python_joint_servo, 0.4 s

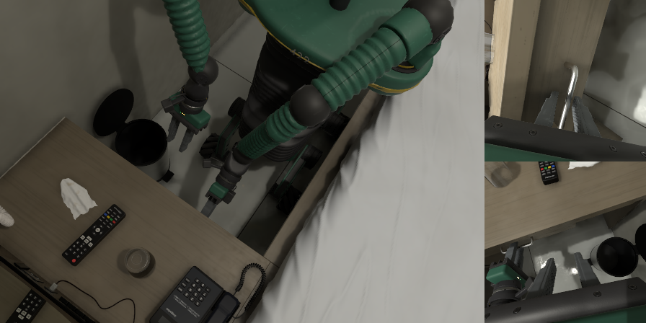R joints 22 60 31 121 50 -32 123, 493 -168 225, 38 -4 -93, -9 -100 0, 36. L joints -19 108 16 63 27 -51 68, 596 0 40, 80 1 -60, -60 -1 -80, 28. Torso joints 482. Base. Camera 832 142 1192, -38 -12 -92, -56 82 13
right.servo_j([0.392, 1.044, 0.539, 2.120, 0.875, -0.562, 2.150])
right.gripper.move(0.036)
left.servo_j([-0.332, 1.877, 0.282, 1.106, 0.474, -0.891, 1.193])
left.gripper.move(0.028)
torso.move(0.482)
base.move(0.000, 0.000, 0.000)

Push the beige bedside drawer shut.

left.servo_j([-0.331, 1.867, 0.283, 1.131, 0.471, -0.906, 1.201])
